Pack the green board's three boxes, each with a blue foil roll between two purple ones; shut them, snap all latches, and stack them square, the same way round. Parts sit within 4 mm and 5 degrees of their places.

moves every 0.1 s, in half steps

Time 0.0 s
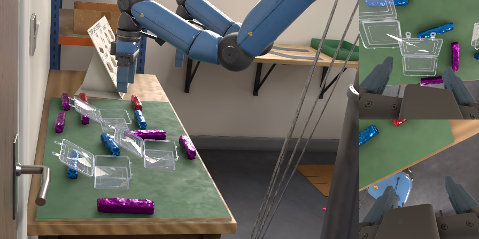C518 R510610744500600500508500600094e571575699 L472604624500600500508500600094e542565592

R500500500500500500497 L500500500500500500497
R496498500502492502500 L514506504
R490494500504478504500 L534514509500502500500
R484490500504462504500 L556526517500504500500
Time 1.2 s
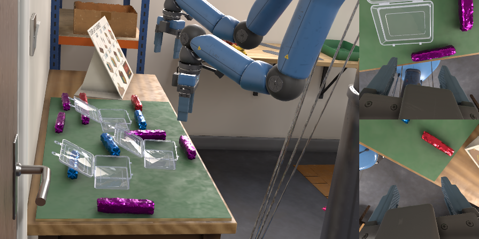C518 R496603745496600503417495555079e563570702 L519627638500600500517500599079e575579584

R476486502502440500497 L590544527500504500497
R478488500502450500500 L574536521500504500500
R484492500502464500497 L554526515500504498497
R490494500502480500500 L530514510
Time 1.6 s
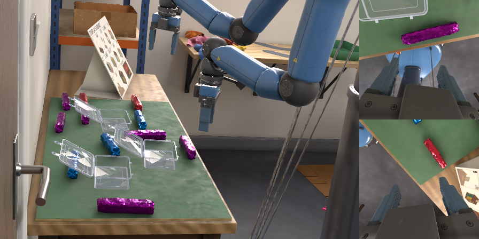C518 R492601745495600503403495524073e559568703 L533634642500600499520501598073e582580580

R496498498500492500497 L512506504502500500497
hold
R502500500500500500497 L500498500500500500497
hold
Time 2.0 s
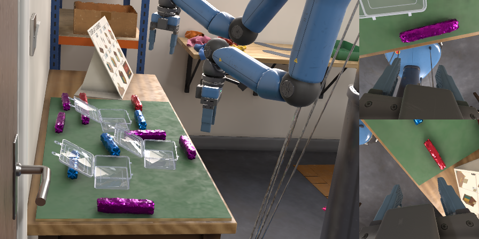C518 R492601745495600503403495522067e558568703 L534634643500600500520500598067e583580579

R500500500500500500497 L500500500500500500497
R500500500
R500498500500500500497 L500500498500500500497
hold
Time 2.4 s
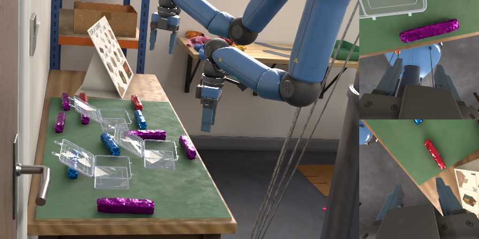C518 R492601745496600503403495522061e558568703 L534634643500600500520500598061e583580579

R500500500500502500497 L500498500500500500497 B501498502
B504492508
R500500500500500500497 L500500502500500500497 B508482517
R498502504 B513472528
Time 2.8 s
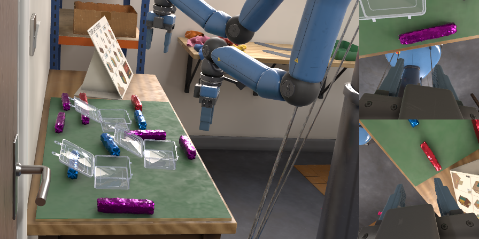C518 R486600744495600503402495519055e555568706 L532634644499600500516500599055e583580582

R496506508500500500497 L496502506498500498497 B518463537
R496506510 B522455545
R496506506498500498497 L496502506500500500497 B525449550
B528445555
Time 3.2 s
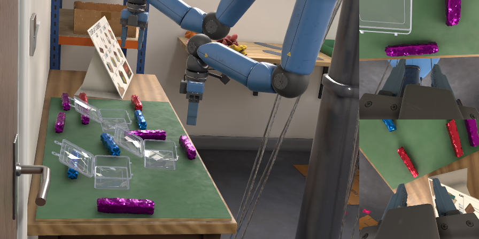C518 R460601747495600502400495505049e536568717 L520634654500600500502500600049e580580599

R498500500500500500497 L498500500500500500497 B529444558
B529444558
R500500498500500500497 L500500498500500500497 B528446556
R501498498 B526449553
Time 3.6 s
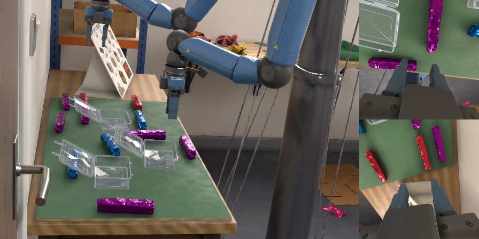C518 R428601744495600501401495487043e509568727 L504634663500600500484500599043e573580619

R501498498500500500497 L501498498500500500497 B523454547
B519460540
B515468532
B510478523
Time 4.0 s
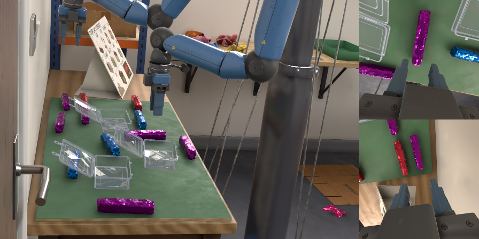C518 R408601739495600500403495475040e489568732 L493634667500600499472501596040e566580632

B505488513
hold
R507494495502500501497 L506498496502500501497
hold
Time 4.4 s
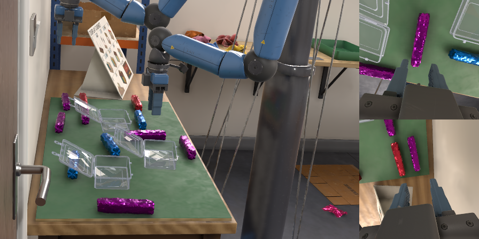C518 R407601737495600500404495474040e485568732 L492634667500600500471500596040e565580634

hold
hold
hold
hold
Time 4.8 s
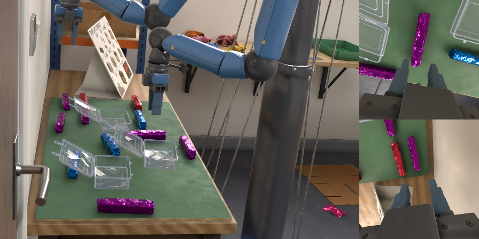C518 R407601737495600501404495474037e485568732 L492634667500600500471500596037e565580634

hold
hold
R504522497
R503550499499500497500
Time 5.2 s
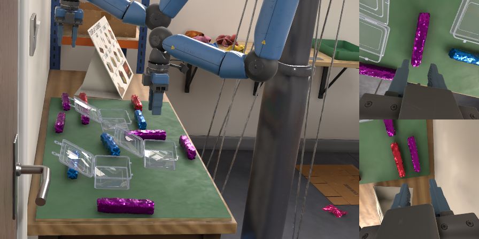C518 R407604737495600501404496474037e486568732 L493634667500600500471500596037e565580634

R503580499500500496500
R501598498500500496500
R504604497
R505600498499500497500
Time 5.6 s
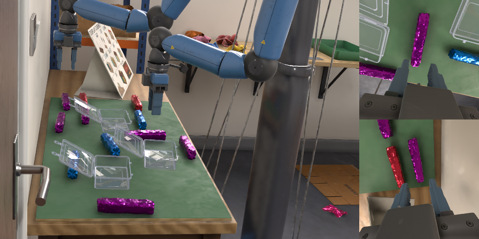C518 R408626736499600500403499474037e488570732 L492634667500600500471500596037e565580634

R506578496
R504550497501500498500
R501526498
hold
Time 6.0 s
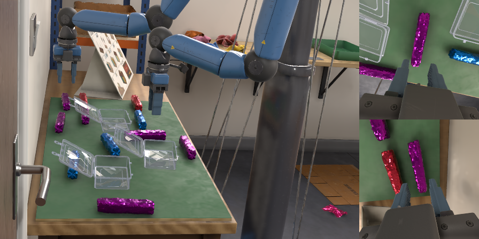C518 R408636736501600501403501474037e487569731 L492634667500600500471500596037e565580634

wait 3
R502500501
hold
R501500503
hold
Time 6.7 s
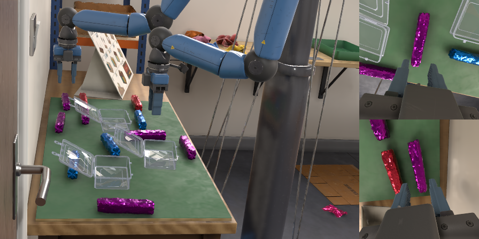C518 R408636736500600501403500474037e488569732 L492634667500600500471500596037e565580634

hold
hold
R502516496 L493518496
R502536492500500500497 L484540492500500500497
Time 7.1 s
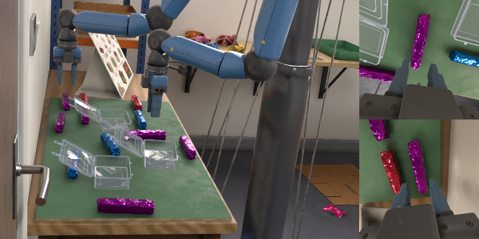C518 R409639736500600501403501474037e488569731 L491637666500600500471500596037e565580634

R501552489 L477558488
R499560488499500502500 L475568487
R500554491 L485560490
R500538496499500502497 L493544496499500502497
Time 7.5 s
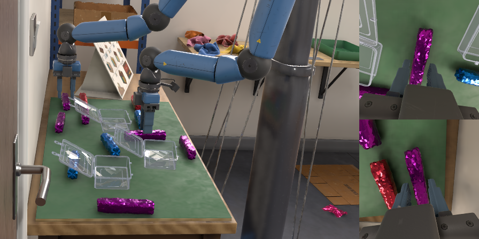C518 R409651734500600500403500474033e485568731 L487650664500600500471500596031e561580635

R503518499500500500497 L500522500
R502504501500500500497 L502504501500500500497
R500498500500500500497
R500498500500500500497 L500500500500500500497
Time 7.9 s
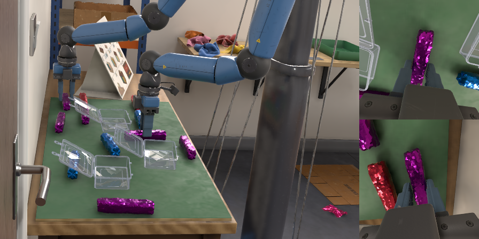C518 R409652734500600500403500474028e484567731 L487652664500600500471500596028e560580636

R500500500500500500497
R500500500 L500500500500500500497
R500500500500500500497 L500500500500500500497
R500500500500500500497
L500500500500500500497
R500496500500500500497 L500496500
R500472500 L500476500
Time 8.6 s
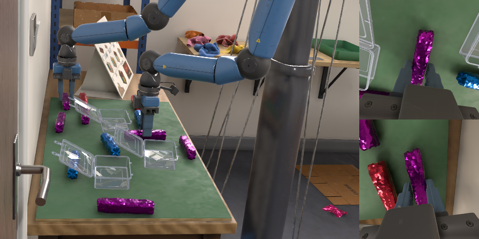C518 R409651734500600500403500474028e484567731 L487651664500600500471500596028e560580636

R500444500 L502454496502504501500
R503414499 L512448481502524501500
R511398492 L522456462502548501500
R537414467497502501500 L527470448504564502500
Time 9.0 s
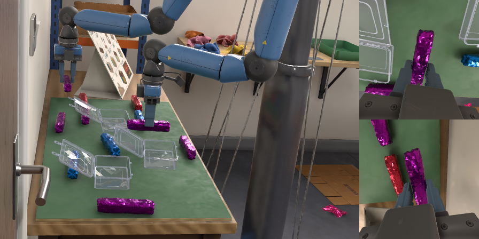C518 R409635733500600500403500474028e489570730 L489642660500600501490499599028e565581633

R566448442494502499500 L529484443504572502500
R582486428495502497500 L530492441504574502500
R588512421495502497500 L530494441504576502500
R591524419493502496500 L530492441503576504500
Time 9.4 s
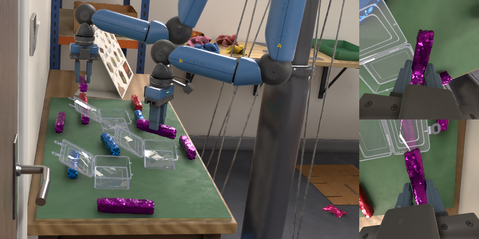C518 R429630716501600496403499476028e505577727 L497639645500600505551495586028e575581630

R590524421493502496500 L530492441502576505500
R589522424495500497500 L530492441504576506500
R584522429494500499500 L530492441504576506500
R566518442494502499500 L529492443502574505500
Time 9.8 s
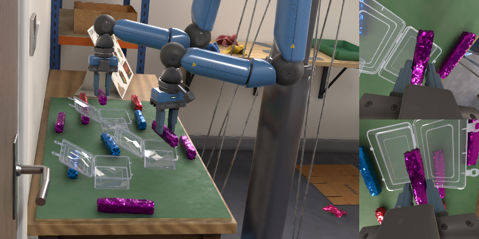C518 R448635700502600492403500477028e522580726 L503637632499600509590497544028e583581630

R545512460 L527492448502568505500
R522506480496500498500 L520494461502554505500
L514496473501538503500
L507498486499520502500
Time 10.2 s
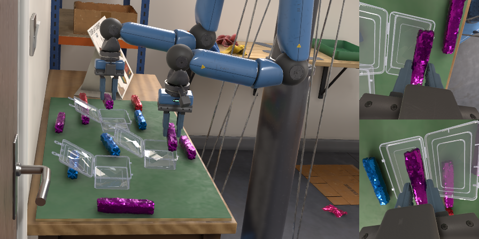C518 R452636696502599490403500477028e526581727 L508636624499599511600500509028e586580632

hold
hold
hold
hold
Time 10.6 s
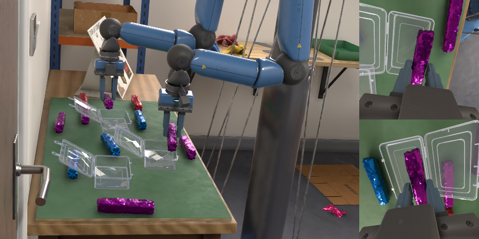C518 R452636696502599490403500477028e526581727 L508636624499599510600500508028e587580632

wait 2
R499500497
hold
R500498500
hold
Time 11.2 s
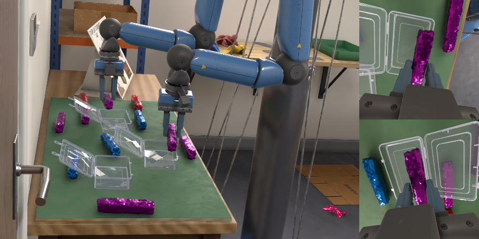C518 R451636696502599490403500477028e526581727 L508636624499599510600500508028e587580632

R501502498 L499502502
R504514484 L498514517
R505526473 L496526529500498500500
R504526479 L498528521
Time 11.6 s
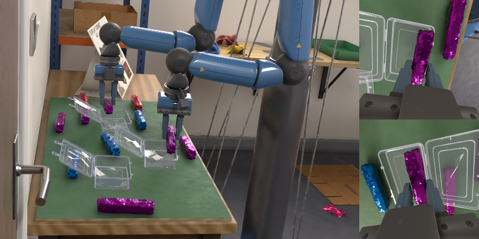C518 R452639693503599490403500477028e525581726 L507639627499599510600500508028e587580632

R501522494 L499522506
R498520504 L502520496
R498518508 L502518492
R497516505502500501500 L503516495498500499500
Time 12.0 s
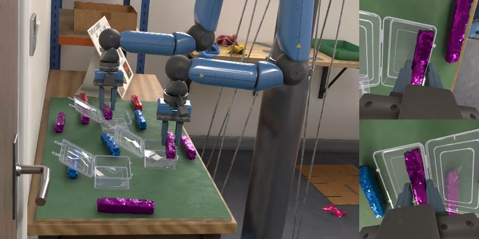C518 R452644692503599490403500477028e525581726 L507644627499599510600500509028e587580632

R497514501506500501500 L503516499494500499500
R497512496512500504500 L503516504489500499500
R498512495516500504505 L504514505485500499505
R500508496512500504500 L504510505489500499500
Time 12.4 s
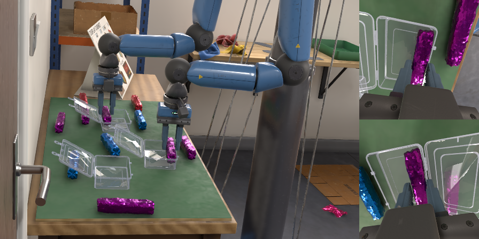C518 R451648692500600499403500477028e524581725 L508648628500600502600500509028e587580631

R501504498 L501504503496500500500
L500500500497500501500
L500500500
hold
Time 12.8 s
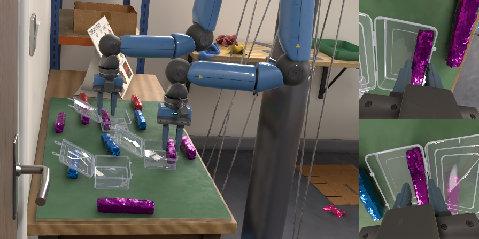C518 R451648692500600500403500477033e524581725 L508649628500600500600500509028e587580630

hold
hold
R500494500 L500494500
R500472500 L503470504
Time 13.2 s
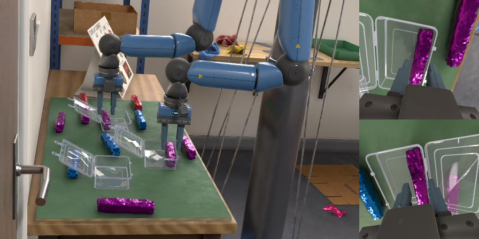C518 R451647692500600500403500477033e524581725 L508648628500600500600500509033e587580630

R497446496 L512448511500498500500
R481428484502502501500 L541452539500488500500
R459428466501504503505 L568466564500480500505
R433456443499506506500 L567478562501482498500
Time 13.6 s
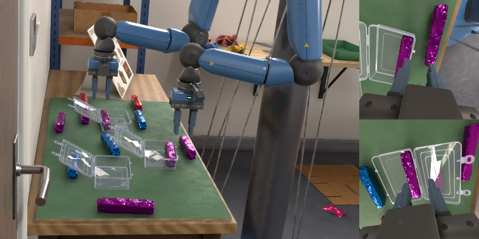C518 R445632686498600500402498479033e519580723 L518638638500600499598501518033e596579628

R412490426498506508500 L550486544501486498500
R403506421498508508500 L525494522
R408508426498508508500
R427504440498506508500
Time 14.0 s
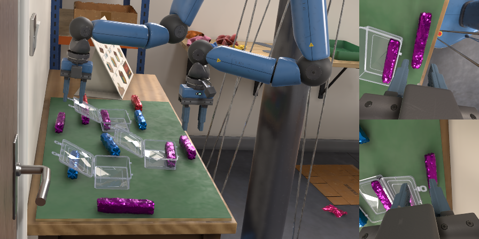C518 R425633670492600499402492484038e501574711 L523637642500600500597500523038e601577624

R451502459499504506500
R478500482498502504500
R496498495
hold
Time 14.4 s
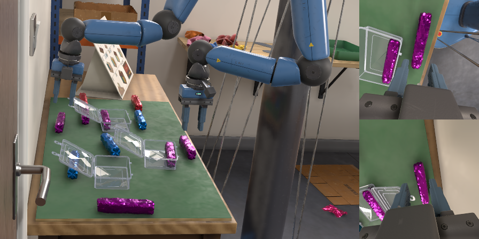C518 R420633666490599499401490486038e495570707 L523637642500600500597500523038e600577624

hold
R497522501 L497516510
R494544499500500500497 L494534520500500500497
R491562500 L492550525
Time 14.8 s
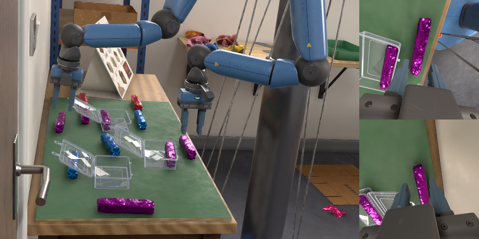C518 R419640666490599499402490486038e494570707 L522642645500600500597500523037e599578624

R491570500 L492558525
R494562499 L495552518502502501497
R496542500499500502497 L498536508
R497520501 L499518502500500500497
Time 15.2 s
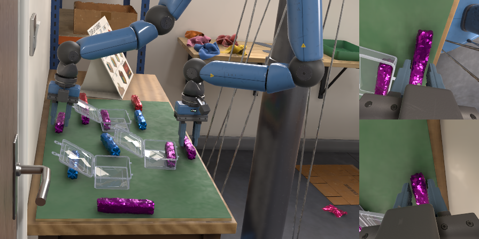C518 R418652666490599498402490486032e489566704 L521652648500600500598500522029e596579623

R500506500500500500497 L500506500
L502500501500500500497
R500498500500500500497
L500500500502500501497
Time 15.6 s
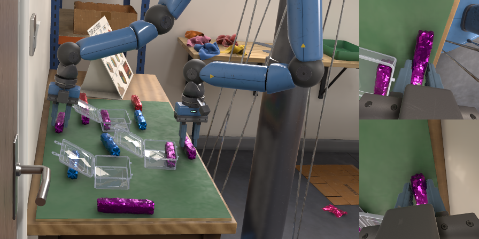C518 R418652666490599499402490486028e489566704 L521652648500600500597500522028e595579623

R500498500500500500497
R500498500500500500497
R500500500500500500497 L501498498500500500497
hold
R502498496 L500496500500500500497
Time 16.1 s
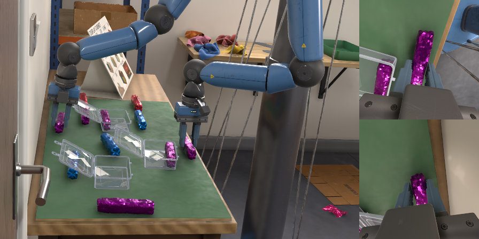C518 R418652666490599498402490486028e489566704 L521652648500600501597500522028e596579623

R503496477500500500497 L499472502
R508494454 L496446498
R510494437 L485428481
R511492431 L468422461
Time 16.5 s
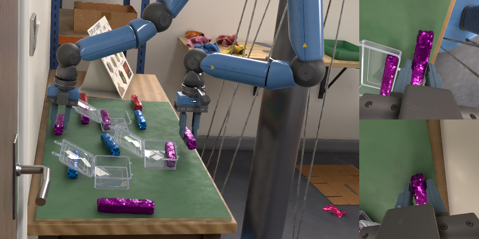C518 R419652659490599498401490486028e487563699 L520644647500600500597500522028e596578624

R508466441 L444444438502502501500
R507436456 L428472418504504500500
R506408476 L421484410504504500500
R509390491 L419484409502504501500
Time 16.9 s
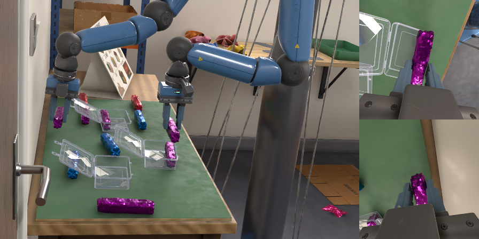C518 R421641647490599499402490486028e489562695 L507633632500600504598499521028e585581630

R538396488498500499500 L419484409502504501500
R570416478497500496500 L420484407502502501500
R598454467498502495500 L420484407504502502500
R613488459496502494500 L420484407504504502500
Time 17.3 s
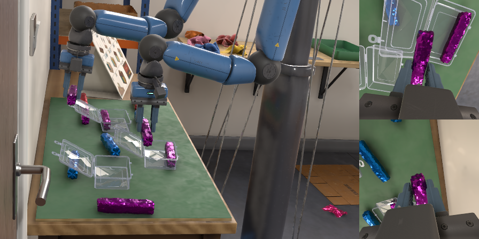C518 R434620642491600497401491487028e498568698 L487630609499600507598499518028e564580627

R619506458496502494500 L419484409502504501500
R619510458496502494500 L420486411502502501500
R620512458496502494500 L424504416502502501500
R620512458495504493500 L435524426502502501500
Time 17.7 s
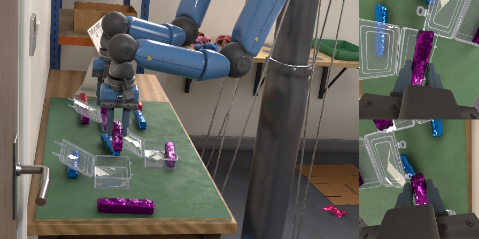C518 R461622632495600494401494489028e511573700 L470628589499600510599499515028e543574616

R620512458495504493500 L460538455501502503500
R619512458496502494500 L484544483
R610524460496502494500 L496530498
R598538467496502494500
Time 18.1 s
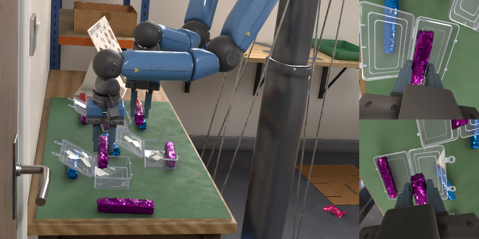C518 R483624624498600491400498491028e520576701 L464636583499599511599500515028e537571612

R562548480497500496500 L501500503
R524548492
R505530498
R500510500
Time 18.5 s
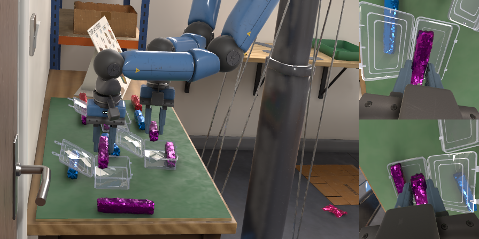C518 R495635620500599490400500491028e522576701 L464636583498599510599500515028e537571612

hold
hold
hold
hold
